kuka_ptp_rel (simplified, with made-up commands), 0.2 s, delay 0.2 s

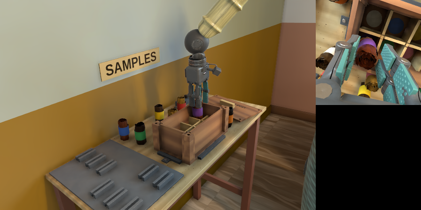R joints 153 16 16 119 -38 -44 34, 632 -203 131, 1 -8 -100, -4 100 -8, 39. Torso joints 504. Camera 125 539 507, 65 -65 -40, -73 -68 -6

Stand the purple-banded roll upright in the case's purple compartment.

PTP_REL {A1 -0.76, A2 -0.34, A3 -0.39, A4 0.16, A5 -0.31, A6 1.11, A7 0.20}
GRIP(36.0)
